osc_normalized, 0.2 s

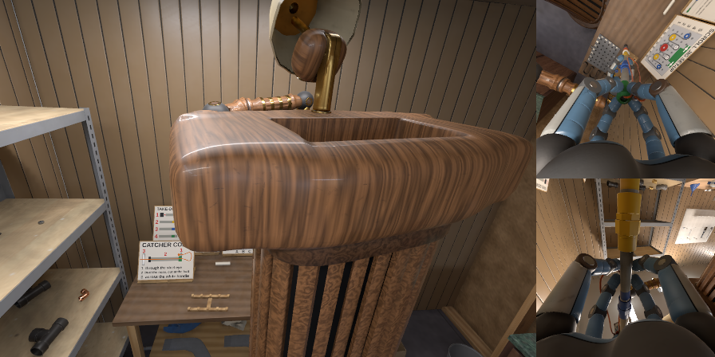R 592 -258 472, -3 100 0, -73 -3 68, 27, tips 0 -23 178, 24 2 177, 1 23 178, -22 -3 177. L 591 -252 737, 0 0 -100, 41 91 0, 22, tips 0 17 179, 20 2 178, -2 -24 179, -21 -2 177. Base. Camera -453 298 1127, 86 -33 -39, -33 -94 5

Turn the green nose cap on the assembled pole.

[-0.005, 0.004, -0.006, 0.000, 0.000, 0.000, 0.88, 0.000, 0.000, 0.000, 0.000, 0.000, 0.000, 0.000, 0.000, 0.000, 0.000, 0.000, 0.000, 0.000, -0.002, -0.018, 0.000, 0.000, 0.000, 0.93, 0.000, 0.000, 0.000, 0.000, 0.000, 0.000, 0.000, 0.000, 0.000, 0.000, 0.000, 0.000, 0.000, 0.000, 0.000]
